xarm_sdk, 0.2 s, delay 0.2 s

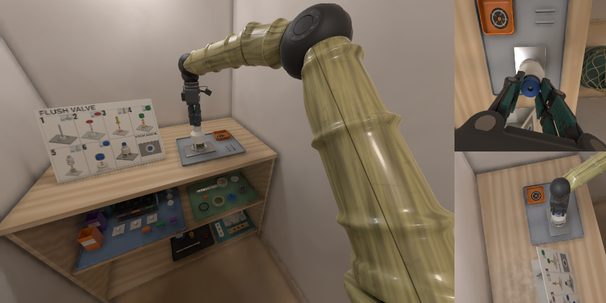R 856 91 176, 0 0 -100, -100 2 0, 32. Base. Camera 139 -7 450, 84 -7 -54, -8 -100 0
arm.set_servo_cartesian([855.5, 90.8, 176.4, -180.0, 0.2, -91.1])
arm.set_gripper_position(242)
base.move(0.0, 0.0, 0.0)

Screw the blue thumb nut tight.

arm.set_servo_cartesian([856.1, 89.9, 176.0, -179.8, -0.2, -125.1])
arm.set_gripper_position(177)
base.move(-0.1, 0.1, 0.0)
